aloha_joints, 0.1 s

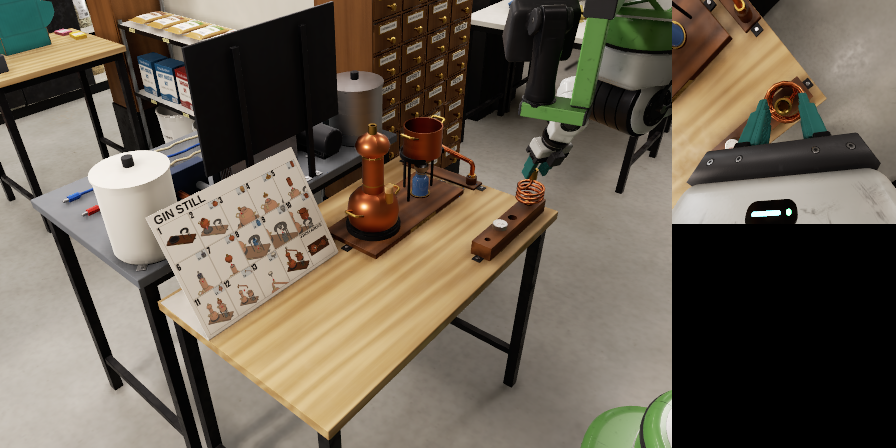R joints 120 93 -118 123 -128 51 61, 524 -356 145, 31 -29 -91, -68 -73 0, 40. Torso joints 436. Base. Camera 278 1081 921, 43 -71 -56, -87 -50 -4
[2.096, 1.617, -2.054, 2.142, -2.227, 0.882, 1.063, 0.43, 0.436, 0.000, 0.000, 0.000]

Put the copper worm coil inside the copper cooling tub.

[2.088, 1.600, -2.063, 2.124, -2.241, 0.880, 1.063, 0.43, 0.436, 0.000, 0.000, 0.000]
